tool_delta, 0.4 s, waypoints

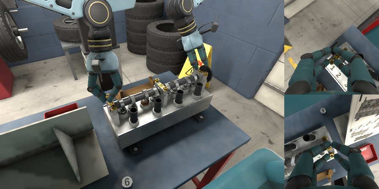R -106 315 349, 2 96 -29, -100 0 -8, 0, tips 19 -10 130, 19 6 129, -19 13 131, -19 -12 131. L 228 314 536, 49 86 -12, -23 -1 -97, 3, tips 19 11 130, 19 -9 129, -19 -13 131, -19 13 130. Base. Camera 509, 0 66 75, 100 0 0

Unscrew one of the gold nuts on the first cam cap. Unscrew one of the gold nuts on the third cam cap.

R492487498536500382500t500504499i500496498m500490496r500511496 L494489496556493397497t500490496i500515493m500521491r500481492 B500500500
